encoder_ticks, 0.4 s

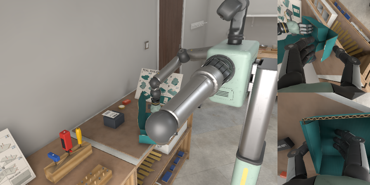R joints 82 9 -121 76 -61 -5 44, 530 -85 853, 4 -10 -99, -42 90 -10, 51, tips 0 -35 145, 23 37 146, 0 35 147, -23 34 146. L joints 36 79 -98 126 8 -5 44, 359 174 933, 46 -67 -59, -34 48 -81, 51, tips 0 35 145, 23 -33 147, 0 -33 147, -23 -33 146. Torso joints 869. Base. Camera -133 1039 1654, 54 -74 -40, -82 -58 -3
2978,2155,668,2913,1357,1996,2550,51,0,-35,145,23,37,146,0,35,147,-23,34,146,2455,2944,934,3486,2142,1986,2543,51,0,35,145,23,-33,147,0,-33,147,-23,-33,146,869,0,0,2048

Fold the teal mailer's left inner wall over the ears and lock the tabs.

2967,2143,657,2897,1355,1986,2553,54,0,-35,145,23,36,147,0,38,148,-23,34,147,2307,2799,860,3239,2458,2189,2514,51,0,35,145,23,-33,147,0,-34,147,-23,-33,146,868,0,0,2048
